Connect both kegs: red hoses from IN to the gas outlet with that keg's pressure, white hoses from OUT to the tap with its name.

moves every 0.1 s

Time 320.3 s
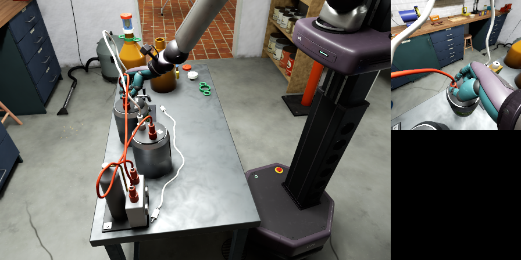C542 R442630439458577451424500565004t516534624i518561625m507545563r490543556l478542551e534519436

R501498501t501498500i498503500
R501500501t502496500i500505500
R502501501t501489500i500511500m500501503r500498504l500499501
R502501501t499488500i499508500m500499506r500499504l501498505
R503497502t498493500m499500506r500498507l500499504
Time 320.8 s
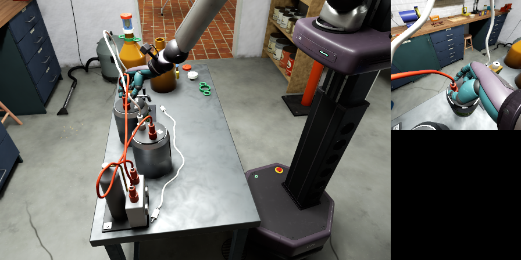C542 R442629439458577451424500565020t517523624i516571625m507545566r490541559l478540553e534519437

R505492504m499500506l500499503
R509484509m500500505r500500503l500500502
R511480512m500500502r500500502
R509483510m500500502r500500502l501500502
R506490506r500500502
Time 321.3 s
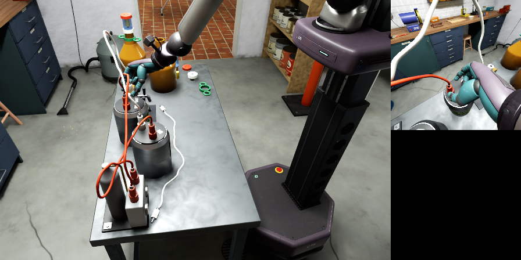C542 R445624442458577451424500565023t516521624i515572625m506544572r490540564l478540557e536513440

Rl500500502
Rm500500501r500500501
Rl500500501
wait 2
R503497502503498504500
R505494505506497508500
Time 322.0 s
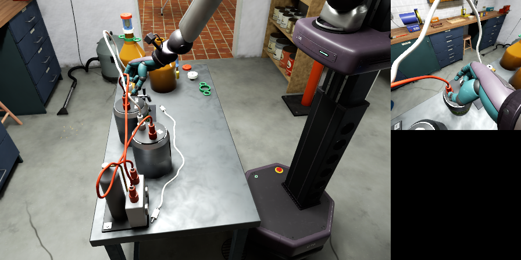C542 R446623443458577452424499565023t516521624i515572625m506544574r490540566l478540559e536512440

R508491507510495512500e504509473
R510490509513494515500t499503500i500497500e505512469
R512492510515493517500t500507499i501493499r500500499
R513495511517494517500t500503500i500497500r500499500
R513498512517494517500t501508499i501492499m500500499r500500499
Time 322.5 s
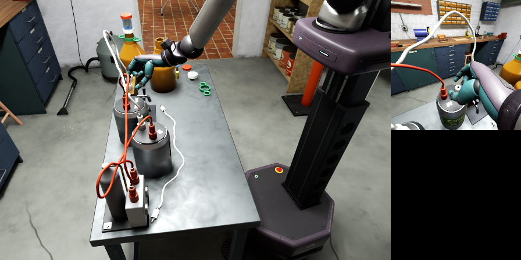C542 R449620447446575461421472555016t515526624i516568625m506544574r490540566l478540559e538516429

R513501512518495516500t500498501i500501501m500500501r500500501
R513505513519496516500t500506499i501493499m500500499r500501499l501500499
R514508513520497515500t499496501i499504501m500500501r500500501l501500500
R514512514521497514500
R514514515521498512500e501545480
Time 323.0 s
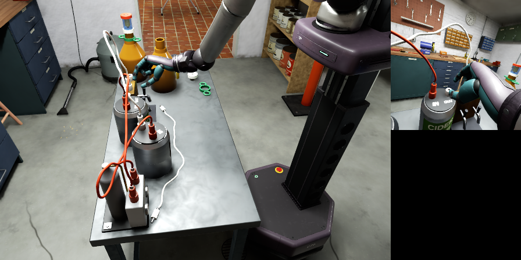C542 R454622452432570478428442538015t515526624i515568626m506544574r490540566l479540559e538530419

R515518515522499511500
R515520515522500509500
R515523516523500508500
R515524517524500505500
R515526518525501503500
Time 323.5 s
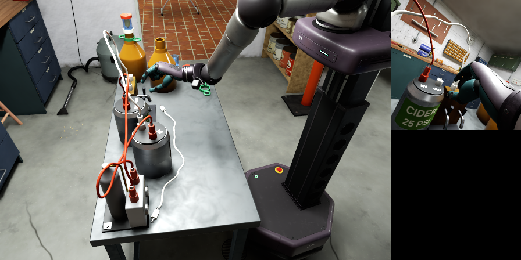C542 R459630460423564500436424515017t515524625i515569626m506544574r490540566l479539559e540549412

R515527518525502500500
R514527518524502498500
R513526517523502495500
R512525517523501492500
R511524517522501490500
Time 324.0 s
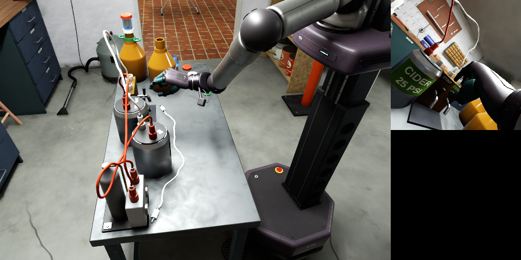C542 R464640467425563522435425492017t515524625i515569626m506544574r490540566l479539559e543562410

R509523516522500488500
R508522515520500486500
R507520514519499484500
R506518514518499483500e506507494
R506517514517498482500e505505495
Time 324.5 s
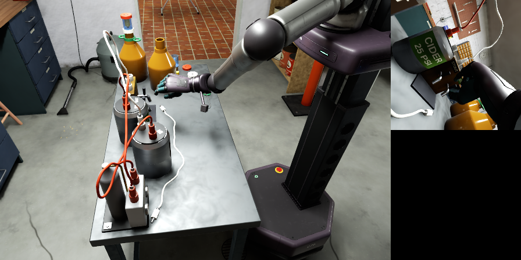C542 R468651475439567543421447469017t515524625i515569626m506544574r490540566l479539559e545567408

R505517513516497482500e503503497
R504516512515496481500
R502516512514496480500
R501515511513495480500
R501514510512495481500
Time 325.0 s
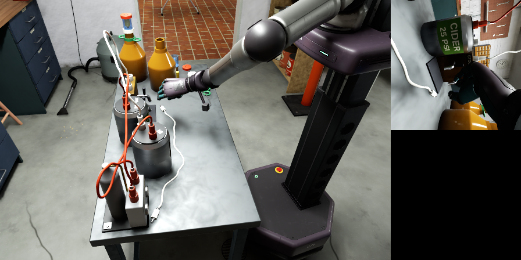C542 R470659480455570555413479456017t515524625i515569626m506544574r490540566l479539559e545566408

R501512509510495483500
R500509507507496486500
R500505505504498491500
hold
hold
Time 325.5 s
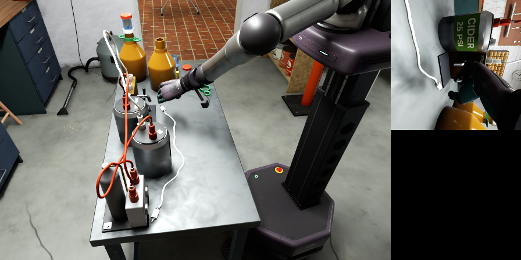C542 R470662483465571561413500451017t515524625i515569626m506544574r490540566l479539559e542564411

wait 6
R501500500
hold
hold
R498514503505500503500
R495527506509500505500
R494536509511499506500
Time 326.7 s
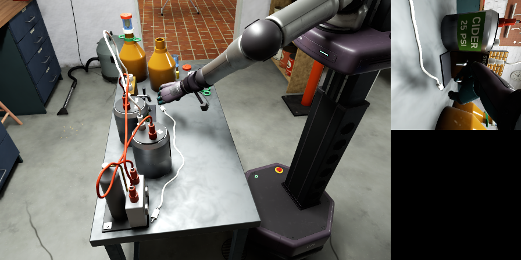C542 R470666483464568564413500451017t515524625i515569626m506544574r490540566l479539559e545570410

R494535510509499505500t500507500i500493500
R495531511e509538512
R495527511t500506500e498522518
R496517508t501507498i501492498m500500499r500500499e494509515
Rt500501500i500499500m500499500e495503509
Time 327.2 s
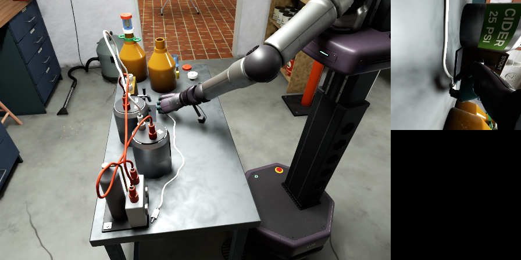C542 R467678488461561569413500450006t515532624i515561626m506544574r490540566l479539559e548585415

Rm500500501
Rt502504499i501494498m499500500
Rt503518494i504481493m500500497r500500498l500500498
R501500501t504529487i506470486r500500497
Rt504532485i506468483m500500497r500500497l500500497
